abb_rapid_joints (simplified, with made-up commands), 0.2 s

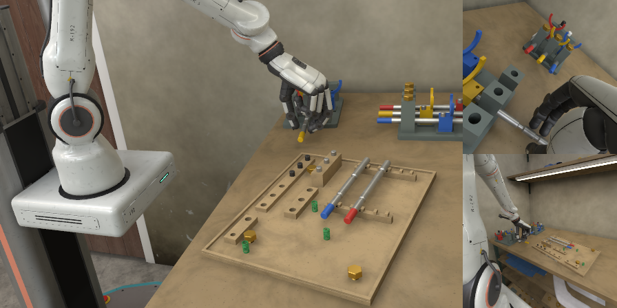R joints -38 8 120 -43 34 52, 507 306 48, -10 0 -99, 99 8 -10, 22, tips 21 45 176, 34 88 178, 8 88 178, -14 57 93, -31 56 84. Torso joints 429. Base. Camera 798 -847 541, -36 83 -42, 93 34 -13
MoveAbsJ [-38.4,8.2,119.8,-43.1,34.2,52.0], v10, fine, tool0;
g_MoveTo 21.5;
Set_thumb [21.1,45.3,176.1];
Set_index [34.0,88.3,177.7];
Set_middle [8.5,88.0,177.7];
Set_ring [-14.1,57.0,93.4];
Set_little [-30.8,56.0,84.2];
Set_torso [429.1];
Set_base [0.0,0.0,0.0];

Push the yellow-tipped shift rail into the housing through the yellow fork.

MoveAbsJ [-36.8,7.2,121.1,-42.9,33.8,50.9], v100, fine, tool0;
g_MoveTo 21.8;
Set_thumb [21.2,45.1,176.2];
Set_middle [8.3,87.6,177.8];
Set_ring [-14.1,57.0,93.2];
Set_little [-30.5,56.0,84.3];
Set_base [-0.2,-0.2,0.0];
